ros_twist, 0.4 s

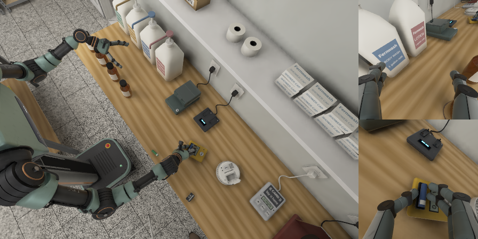R 624 -419 40, 70 11 -70, 52 -76 39, 18, tips 0 -8 145, 12 29 147, -12 25 147. L 633 259 158, 63 -57 -53, -75 -63 -21, 126, tips 0 75 145, 12 -74 147, -12 -74 147. Camera 418 -502 1054, 25 23 -94, 79 -61 6

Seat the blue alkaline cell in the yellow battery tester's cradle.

right_twist: {linear: {x: 0.000, y: 0.000, z: 0.000}, angular: {x: 0.00, y: 0.00, z: 0.00}}
right_gripper: {position: 0.017}
right_thumb: {thumb_x: 0.000, thumb_y: -0.001, thumb_z: 0.003}
right_index: {index_x: 0.000, index_y: 0.000, index_z: 0.000}
right_middle: {middle_x: 0.000, middle_y: 0.000, middle_z: 0.000}
left_twist: {linear: {x: 0.000, y: 0.000, z: 0.000}, angular: {x: 0.00, y: 0.00, z: 0.00}}
left_gripper: {position: 0.126}
left_thumb: {thumb_x: 0.000, thumb_y: 0.000, thumb_z: 0.000}
left_index: {index_x: 0.000, index_y: 0.000, index_z: 0.000}
left_middle: {middle_x: 0.000, middle_y: 0.000, middle_z: 0.000}
